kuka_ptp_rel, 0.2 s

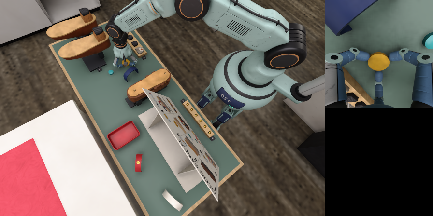R joints 62 66 63 5 49 -2, 284 -576 0, 0 0 -100, 44 -90 0, 44, tips 0 -30 133, 26 15 133, -27 15 133. Torso joints 315. Base. Camera 594 -98 746, -31 -17 -94, -65 75 7

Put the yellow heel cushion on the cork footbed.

PTP_REL {A1 0.00, A2 0.06, A3 -0.04, A4 0.00, A5 -0.01, A6 0.00}
GRIP(24.7)
SET_thumb({thumb_x 0.0, thumb_y 3.7, thumb_z -0.5})
SET_index({index_x -1.6, index_y -1.4, index_z -0.4})
SET_middle({middle_x 1.6, middle_y -1.2, middle_z -0.5})
